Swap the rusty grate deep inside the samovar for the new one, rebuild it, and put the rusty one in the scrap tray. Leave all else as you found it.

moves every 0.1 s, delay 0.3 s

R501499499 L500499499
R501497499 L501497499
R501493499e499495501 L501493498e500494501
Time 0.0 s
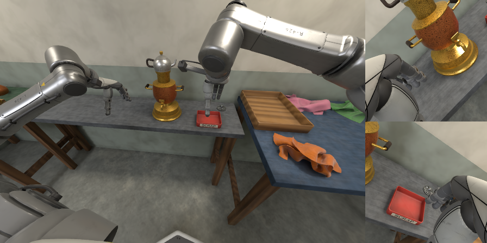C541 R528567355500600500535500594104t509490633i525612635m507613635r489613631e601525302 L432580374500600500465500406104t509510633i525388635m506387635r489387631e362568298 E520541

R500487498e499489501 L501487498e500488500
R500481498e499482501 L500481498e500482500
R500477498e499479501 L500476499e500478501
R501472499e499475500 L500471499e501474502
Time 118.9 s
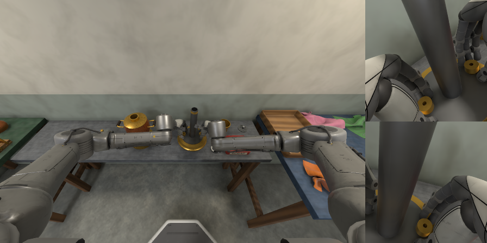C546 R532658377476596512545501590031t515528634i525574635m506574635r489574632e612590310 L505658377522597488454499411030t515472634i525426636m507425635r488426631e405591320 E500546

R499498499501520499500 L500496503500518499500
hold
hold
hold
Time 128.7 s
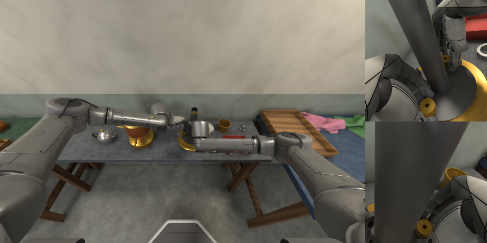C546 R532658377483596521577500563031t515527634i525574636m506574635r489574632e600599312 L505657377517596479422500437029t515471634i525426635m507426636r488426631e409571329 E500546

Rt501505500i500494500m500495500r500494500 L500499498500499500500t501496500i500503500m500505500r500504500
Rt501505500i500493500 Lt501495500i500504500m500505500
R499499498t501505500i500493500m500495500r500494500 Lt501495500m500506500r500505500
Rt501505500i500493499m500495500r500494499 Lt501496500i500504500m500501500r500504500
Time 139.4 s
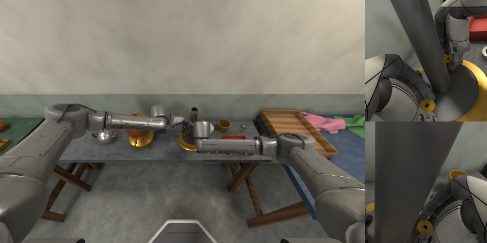C546 R532658377481596519569500572017t516534634i525566635m506568636r489561631e602599310 L505657377519596482431500428017t516465634i525433635m507430635r489436631e406576327 E500546

R502499500499442500500t501514496e533456498 L501499496501442500500t500489497e531557479
R501499500499438501500t501514496 L501499496501438500500t500489497e548549486
R501499501499443501500t500513496i499491497 L501499496501443500500t500489497e555537492
R500499501500455502500t500512496 L501499497501454501500t500489496e551525495
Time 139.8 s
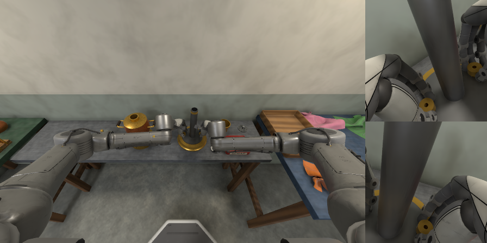C546 R532658377475597501505500600016t516535634i525566635m506568636r489561631e618584308 L505657377527596498495499400016t516463633i525433635m507429635r489436631e409603315 E500546

R499499501500464501500t500512496 L500499497501463501500t500489496i499509497
R498499501500468501500t500513496i498492498 L500499498500467501500t500489496
R499498502500476500500t500513496 L500499498500475501500t500489496e534506499
R501497502500488499500t500514496 L499499497500487501500t500488496
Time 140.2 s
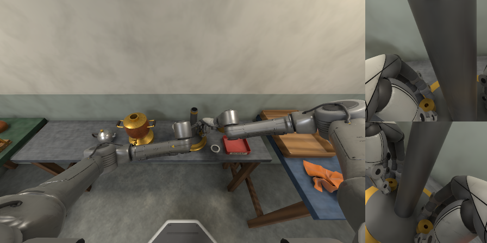C546 R532658377478596484440500580016t516535634i525566635m506568636r489561631e614560317 L505657377522596516559500419016t516464633i525433635m507430635r489436631e428615311 E500546

Rt500514496 Lt500488496
Rt500514496 Lt500488497
Rt500514496 Lt500488497
Rt500507498i499496499m500497499 Lt500494499i499504499m500502500
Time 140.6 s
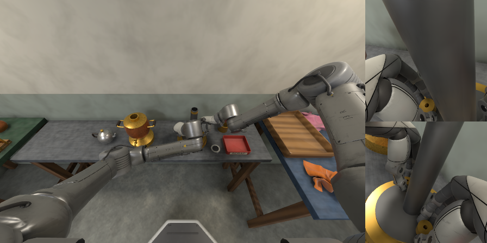C546 R532658377482596480424499565016t516534634i525566635m506568636r489561631e601546326 L506657377518596521576500435016t516464633i525433635m507430635r489436631e437617311 E500546

R501498499t500499500i500499500m500499500 L500499497499501500500t500500499i500501500m500501500
R501498499500502499500i500501500m500501500r500501500 L500499497499502500500t500501500i500499500m500499500r500499500
R501499499500503500500t500499500 L500499498500503500500
R499501497500510500500t500499500i500500499m500500499r500502500 L499499498500510500500t500501500i500500499m500499499r500498500
R498501496500521500500t500499500i500500499m500501500r500502500e543547474 L498499498500521500500t500501500i500500499r500498500
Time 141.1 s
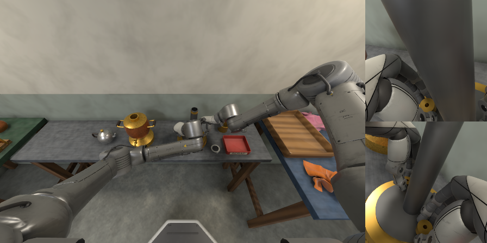C546 R533657377482596480425500566019t516533634i525568636m506569637r489561631e601546326 L506657377518596520575500434019t516465633i526432636m507428636r489436631e437617311 E500546

R500500496500530500500t499495500i499505500m500505500r500506500e546564465 L498499499500530500500t499504500i500497500m500497500r500496500e463488505
R501499498501535500500i500506500m500506499r500510500 L498499500500534500500i499497500
R501499498500544500500r500510500 L497499501500543500500m500499500e452475506
R500499497501554500500i500502500m501501499e502565476 L497500501499554500500m500501500r500498500
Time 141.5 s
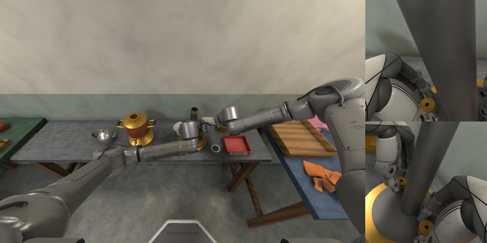C546 R532657376478596484443500582023t515531634i525569635m506571636r489564631e615560317 L505657377522596515556501417022t516467634i526429635m507427635r488433631e427614312 E500546

R498498498501560500500 L496499501499560499500t500501500i500499500r500497500
R496498498502561500500m500498500e467550500 L497498502499560499500t500502500r500495500e464446519
R497498498502552500500e462538506 L498497502500550498500t500502500
R498499498501541499500 L499496503500539498500
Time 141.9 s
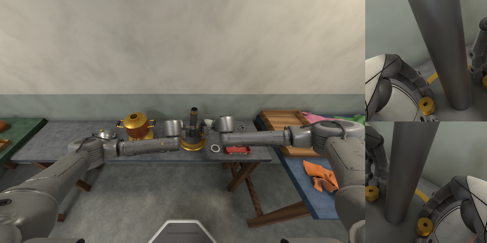C546 R532658377474596501509501600031t515528634i525574635m507575635r489574631e618585307 L505658377525597497489500401027t515469634i525427635m507426635r488430631e408602316 E500546

R500498499501534499500 L500497502499534499500t500501500
R499499499501530499500e468519507 L501497502500529499500
R500498500501519499500 L500496503500517499500e516460519
hold
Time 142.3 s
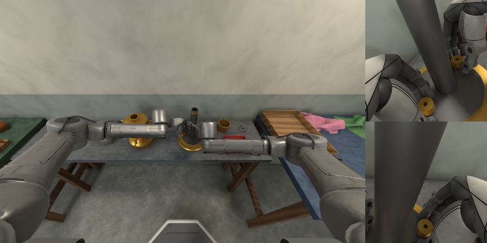C546 R532658377478596516561501579030t515527634i525574635m506574635r489574631e608596309 L505658377520597484438500422029t515471634i525426635m507426635r488426631e404586322 E500546

L499498499500501500500t500501500
hold
hold
R500499499t500501500i500498500m500499500r500499500 Lt500499500i500502500m499502500r500502500
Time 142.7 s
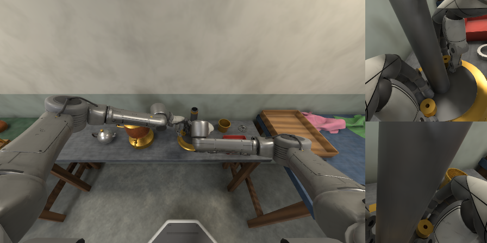C546 R532657377483596521577500564030t515527634i525574635m506574635r489574631e600601311 L505657377517596480423500437029t515472634i525426635m507426635r488426631e409570329 E500546

R500499499500500501500t501504500i500495500m500496500r500496500 L500499499500499501500t500497501i500505500m499505500r500505500
Ri500495500
Rt501504500i500495500m500496500r500496500 Lt501496500i500505500m500505500r500505500
Rt501503500i500495500m500496500r500496500 Lt501495500i500505500m501500500r500505500
R500499499t500503500i500499500m500495500r500496500 Lt501495500i499500500r500505500
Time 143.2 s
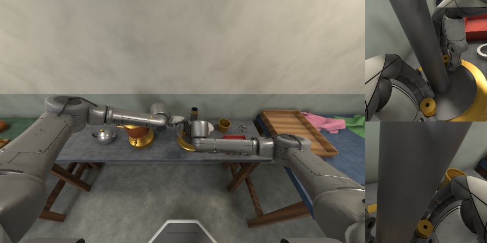C546 R532657377483596521577500564026t515530634i525571636m506571635r489572631e600601310 L505657377517596480423500436025t515471634i525430635m506429635r488429631e409570329 E500546

Rt500503500m500501500r500496500 Lt501496500i500499500m500499500r500505500
Rt500501500i500496499m500499500r500495500 Lt500496498i499505498m500503499
Rt500506498i499492498m500497499r500495500 Lt501491497i499510498m499505499
R500500499500498500500t501509497i499491497m500495498 L500500498500498500500t501486495i499512497m500507498
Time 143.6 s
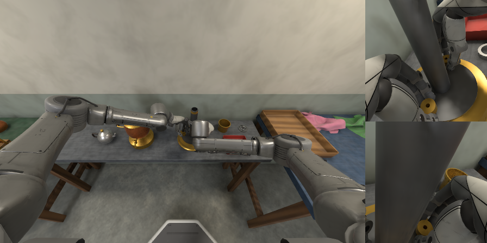C546 R532657377483596521577500564020t516533634i525568636m506569636r489567631e600601310 L505657377517597480423500436020t516467635i525431636m507430635r489435631e409570329 E500546

R500499499500487500500t501510497 L501500496500488500500t501486496e492527489
R501499498500475500500t500509498i499493498 L500500495500476500500t501485496r500501500e486551477
R501499498500469500500t500509498 L499500495500469500500t501486496e489558472
R501499499500463500500t501511497i499492498m500496499 L499500495500463500500t500487496m499507498e499557473
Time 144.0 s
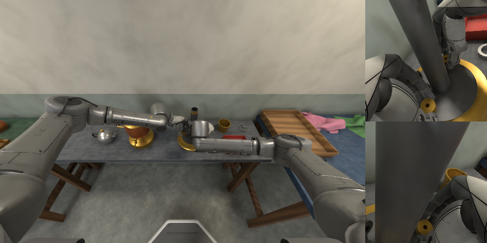C546 R532657377482596520575500566017t516534634i525566635m506568635r489562631e602600310 L505657377517597480425500434017t516466634i525433636m507432635r489437631e407574328 E500546

R501499500500452500500t501512496i498490497m500495498 L500500495500452500500t500488496m499508497e513558474
R502499500500443500500t500512496 L501500495501442500500t500488496e530557478
R502500500499439501500t500512496 L502500495501438500500t500489497e547550485
R501499501499443501500t500512496 L502500495501443500500t500489496e555539491
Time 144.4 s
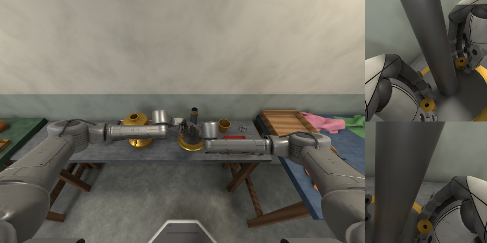C546 R532658377476597510537500593017t516535634i525566635m506569635r489562631e615590307 L505657377524596489462499407016t516464634i526433636m507430636r489438631e406597317 E500546

R501498501500455502500t500511497 L501499496501455501500t500489496e551526495
R499499501500465501500t500511497 L501499497500465501500t500488496e544516497
R498499500500470501500t500511497 L500499497500469501500t500488497
R499498501500474500500t500511496i499491497 L500499498500473500500t500488497
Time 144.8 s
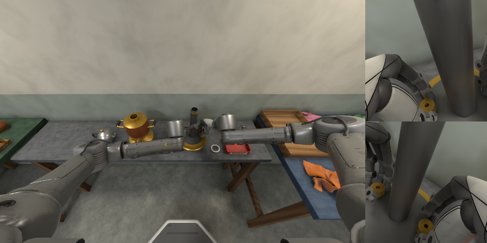C546 R532658377476597490466501594016t516536633i525566636m506569635r489562631e619573311 L505657377526596509534500406016t516464634i526433636m506430636r489438631e419611312 E500546

R501496502500485499500t500512496 L500499498500483501500t500488497
R501495501500494499500t500512497 Lt500487496
R501495500t500513497 Lt500487496
Rt500512496 Lt500487496
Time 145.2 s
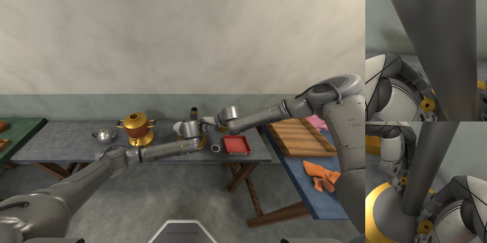C546 R532658377481596480426499567016t516535633i525565635m506569635r489562631e602546326 L505657377519596520574500432016t516465634i526434636m506431635r489438631e437617310 E500546

Rt500511496 L500499497500500500500t499487496
Rt500511496m500494498 Lt499487496
Rt500508498i499493498m500496499 Lt499491497i498506498m500505498
R501498500501501500500t500502500i500498500m500499500 L500499497500501500500t500497499i500502499m500501499
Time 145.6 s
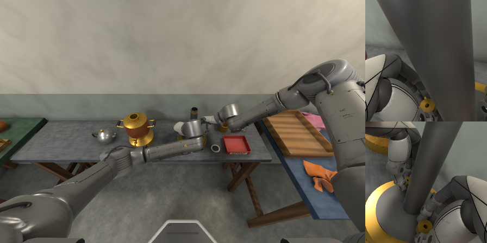C546 R533657377482596479425500566016t516535633i525566636m506569635r489562631e601545326 L505657377517596520575500434016t516465634i526434636m506431635r489438631e438617310 E500546

R501499499501502500500t500499500i500501500m500501500 Lt500501500i500499500m500499500
R501499499500503500500r500501500 L500500497500502500500r500499500
R500500498500506500500t500499500i499501500m500501500r500502500 L500500498500505500500t500501500r500498500
R498501497499515500500t500499500i499500499e532536481 L499500498500515500500t500502500i500500499m500500499e481493504
R499500496499525499500t499497500i500502499m500503500r500504500e544556470 L499499499500525500500t499504500i500498500m500497500r500496500
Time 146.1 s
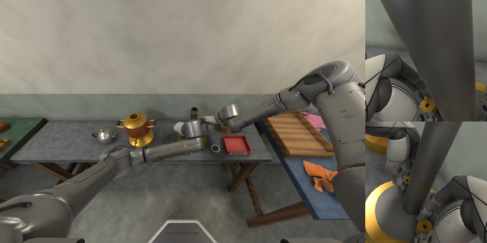C546 R533657377482596480425499567019t516534634i526568636m506571636r489562631e602546325 L505657377517596520575500434019t516465634i526432636m506429636r489438631e437618310 E500546

R501499497500530499500t499495500i500506499m500505499r500507500e537560468 L499499499499530500500t499506500i499494499m500494499r500492500
R501499498501535500500i500505500r500510500e525558470 L498499500499535499500m500495500r500490500
R499499498501545500500 L497499501499545499500i498496499m500499500
R498499497501556500500m500499500e496561481 L496499502500555499500i499500500m500502500e447465508
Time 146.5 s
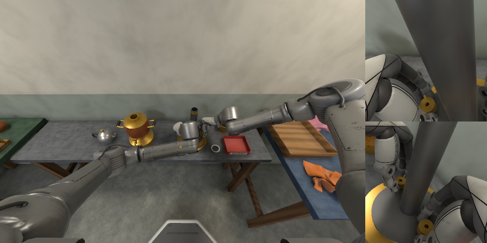C546 R532658376478596484444501583023t516532634i525570635m506573636r489565631e617564315 L505657377521597515556501417024t515468634i526429636m506427635r489435631e426614312 E500546

R497498497502561500500t500499500 L496498502500560499500e454452515
R497498498502558500500 L497497502499558498500e469443522
R497498498501549500500 L498497503499548498500i501501500
R498499499501540499500e463526509 L499497503500538498500
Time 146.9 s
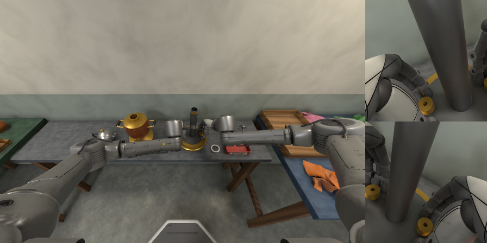C546 R532658376473596500507502600030t515529634i525574635m506575635r489574631e617586308 L505658377525597498493500400031t515472634i524425635m506425635r489426631e407601316 E500546

R499498499501535499500 L500497503500534499500
R499498499501526499500 L501496503500525499500
R499499498500513499500
hold
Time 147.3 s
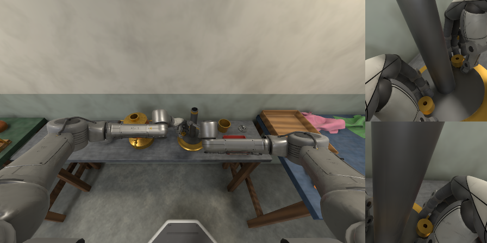C546 R532658377479596517566501575030t515528634i525574635m506574635r489574631e603598310 L505658376519597482434500425030t515472634i525426635m506426635r489426631e406579326 E500546

hold
L500498499
hold
R500499500t500500501i500498500m500499501r500499500 Lt500499500i500501500m500501500r500502500
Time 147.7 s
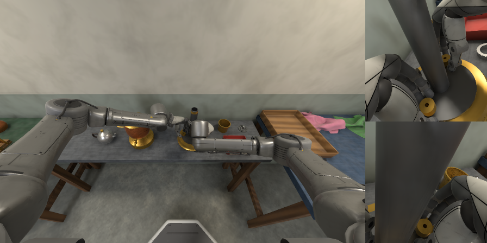C546 R532658376483596520578501563030t515528634i525574635m506574635r489574631e600601311 L505657377517596479423500437030t515472634i525426635m506426635r488426631e408573329 E500546

R501499500t500503501i500495500m500496501r500496500 Lt501496500i500504500m500504500r500504500
R501499500501499500500t501504500 Lr500505500
Rt501506500i500495500m500494500r500496500 Li500504500m500504500r500504500
Rt501505500i500495500m501494500r500496500 Lt500497500i500504500m500504500r500505500
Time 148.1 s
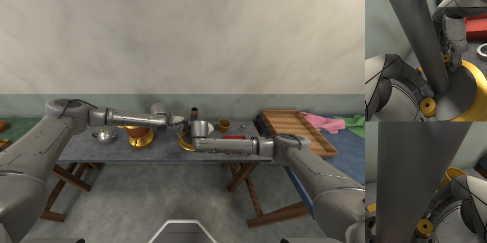C546 R532658377483596520578500563030t515528634i525573635m506574635r489573631e599601311 L505657377517596479423500436029t515472634i525427635m506426635r489427631e408573329 E500546

Ri500495500m501494499r500496500 Li500504500m500504500r500505500
Rt500501499i499499499m500499499r500495500 Lt500497500i500504500m500499500r500505500
Rt501507497i499497498m500498498r500495500 Lt500499500i499501500m500501500
Rt501514496i499494498m499496498 Lt500493498i499504499m500502499r500501500
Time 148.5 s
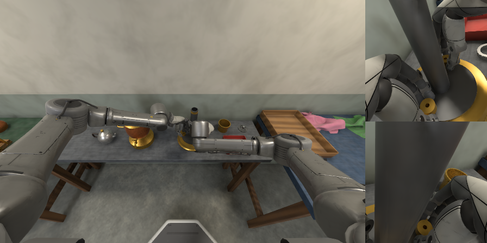C546 R532658377483596521577500564019t516532635i525567636m507568636r489567631e600600311 L505657378517596479423500436020t516468634i525432635m506431635r489434631e408573329 E500546

Rt502516495i499491497m500495498 Lt501487496i499506497m500504498
R500498499500498500500t501510498i499494499m500496499 L500499498500497500500t501491497i499506498m500503499
R500499499500491500500t501509498 L500499497500486500500t500491498i499507498m500504499r500501500
R500498499500484500500t500509498e515488500 L499499496500474500500t500491498
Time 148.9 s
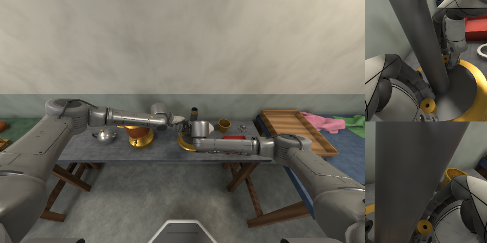C546 R532658377483596521577500564018t516534634i525567635m506568635r489563631e600601311 L505657377517596479423500436018t516466634i525432636m506431635r489437631e408572329 E500546

R500498499500480500500t501510497 L499499495500468500500t500490498m500505499
R501499499500476500500t500509497i499494498 L499500495501460500500t500489497i499508498m500507498
R501499500500469500500t500509497e527479494 L500500495501450500500t500488496i499509497m500508497e515558475
R502499500500464500500t501511497i499493498m500495498 L501500495501442500500t500489496e533555480
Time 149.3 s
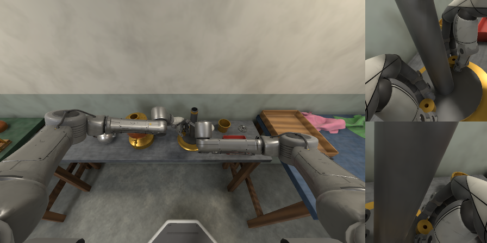C546 R532657377480596517564500577017t516534634i525567636m506568636r489562631e605596310 L505657377522596485445499416017t516464634i525433635m506430636r489438631e404586322 E500546

R502498500500462501500t501512497 L502500496500439500500t500489497e550547487
R502499500500462501500t501514496i499492497 L502499496500438500500t500489496e563539492
R501499501500461501500t501514496 L502499497500438501500t501488496m500506498e573530495
R501498502500470500500t501514496 L502498497500451503500t501487496i498508498
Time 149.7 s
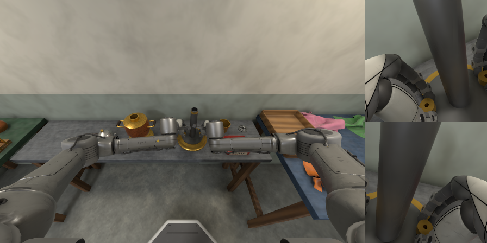C546 R532658377475597508528499596017t516534634i525567635m506568636r489562631e613590308 L505657377527596502508500400016t516464633i526433635m507430636r489438631e409603315 E500546

R500496501500484500500t501514496 L501497497500474502500t501486496i498507498
R499495500t501514496 L500496498t501487496
Rt501514496 L499496498500499501500t501488496
Rt501509498i499495499m500496499 L499497498t501488496i499509497
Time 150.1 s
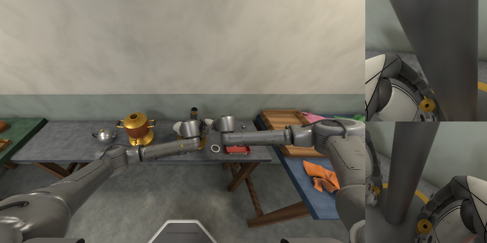C546 R532657377474596495480500598017t516535634i525567635m506568635r489562631e620577308 L505657377519596520574499433016t516464633i525433635m507430636r489438631e435616311 E500546

R500499499t501509498 Lt501488496
Rt501509497 Lt501488496
R500495499t501509497m500496498 Lt500494498i499504499m500503499
R500489499 L500499498500501500500t500501500i499500500m500501500
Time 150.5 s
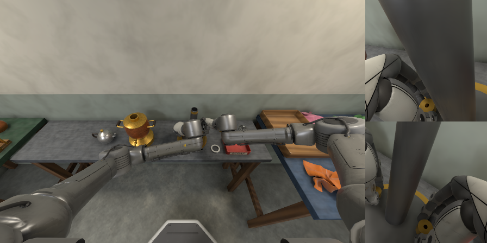C546 R532657377474596495480500598017t516535634i525567635m506568636r489562631e620577308 L505657377518596520575500434016t516464633i525433635m507430636r489438631e437616311 E500546

R504485499501497499500 L500500498500502500500i500499500m500499500r500499500
R512486499501491496500 L500500498500503500500i500499500
R517490499501487495500 L499500498500515500500t500501500m500499500r500498500
R516492500501488496500t501510497i499494498 L498500500500537500500i500499500m500499500r500498500e454485506
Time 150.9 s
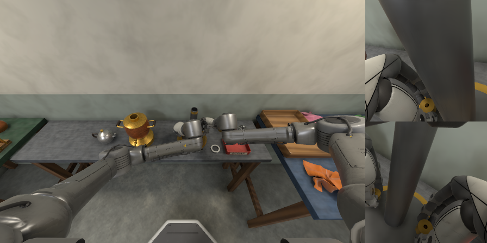C546 R533654377474597495479499598017t516535634i525567635m506568636r489562631e622574308 L505657377518596520575500433019t516465634i525431636m507429636r489438631e437616311 E500546

R509495500501492497500t501512497i499493498m500495498 L496500500500553500500t499505500i499496499m500496499r500495500
R503497500t501510497i499494498 L495499500499560499500t499505500i499495499r500492500e435465508
Rt501509497m500496498 L496498500499561499500t499505500i500497499m500498499r500491500e444457511
Rt501509497 L498497502499561499500i500499500m500501500e458447517
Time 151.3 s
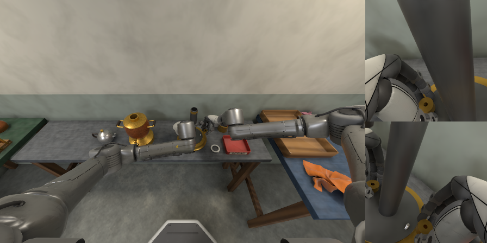C546 R539651377481598493464499593017t516535634i525567635m506568635r489562631e624565309 L505657377523597511539501408023t516467634i525429636m507427636r489435631e421611313 E500546

Rt501510498m500496499 L499497502499555498500
L499496503500544498500
L499497502500535498500t500501501
L499497502500532499500e518440530
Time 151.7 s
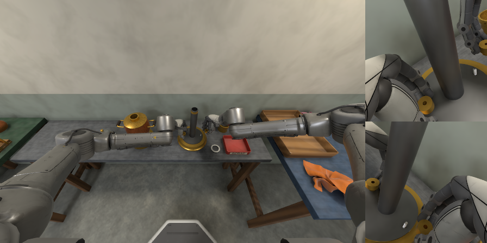C546 R540651377482598493463500593017t516534634i525567635m506568635r489562631e624565309 L505658377523597488458499409030t515472634i525426635m507425635r489426631e405592319 E500546

L499497503500522499500
L499496503
hold
R499498498
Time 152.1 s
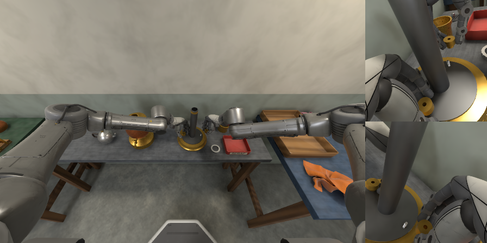C546 R540651377482598493463500593017t516534634i525567635m506568636r489562631e624565309 L505657377517596480423500436030t515473634i525426635m507426635r489426631e408572329 E500546

Lt500498500m500501500
Lt501495500i500503500m500504500r500504500
Lt501494500i500504500m500505500
Lt501495500i500504500m500505500r500505500
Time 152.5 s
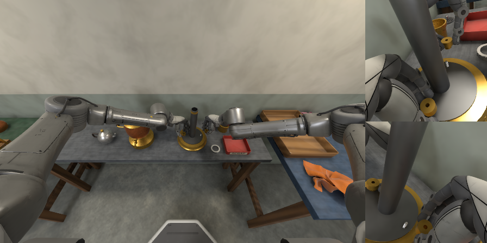C546 R540651377482598493463500593017t516534634i525567635m506568636r489562631e624565309 L505657377517596479423500437030t515473634i525426635m507426635r489426631e409570329 E500546

L499499498t501495500i500504500m500505500r500504500
Lt500500499i500504500m500505500r500504500
Li500504500m500500499r500505500
Lt501494499i500501500m500503499r500504500
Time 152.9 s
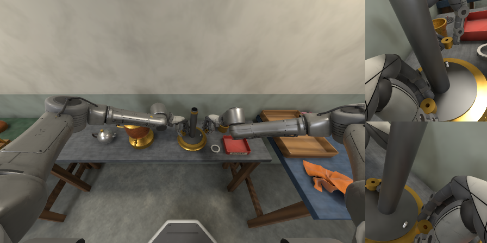C546 R540651377482598493463500593017t516534634i525567635m506568636r489562631e624565309 L505657377517596479423500437021t516467635i525430635m507431636r489431631e409570329 E500546

Lt501487497i499504498m499504498
Lt501485496i499505498m499505498
L500499498500499500500t501489497
L500500497500491500500t501490497
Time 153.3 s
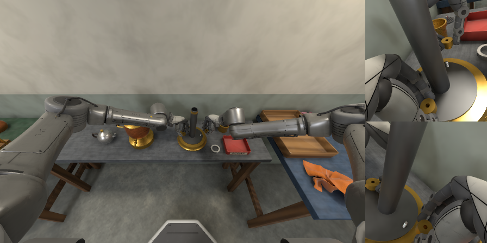C546 R540651377482598493463500593017t516534634i525567635m506568636r489562631e624565308 L505657377517596479423500437019t516467634i525432636m507431636r489436631e408570329 E500546

L500500496500480500500t501490497e486542481
L499500495500471500500t501489497e486557473
L498500496500464500500t501488497i499506498m500507498
L499500496500459500500t500488496i499507498m500509497
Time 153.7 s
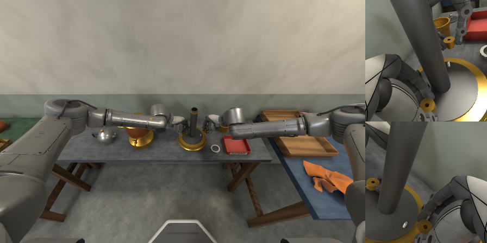C546 R540651377481598493463500593017t516534634i525567635m506568636r489562631e624565308 L505657377519596481431499427017t516464634i525432635m506431636r489436631e405578326 E500546

R500499499 L500500497501457500500t500487496i499508498
L500499498501460500500t500487496
L500498498501474500500t500487496
L500497498500489500500t500487496
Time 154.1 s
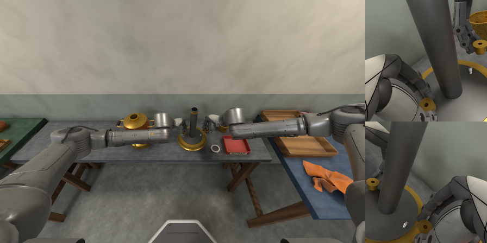C546 R540651377482598493463500593017t516534634i525567635m506568636r489562631e625565309 L505657377525596492472499404016t516463634i525432635m506430636r489436631e404595318 E500546

Lt500487496
L499498499t499492498i499505499m500507498
Lt499492498
Lt499492498
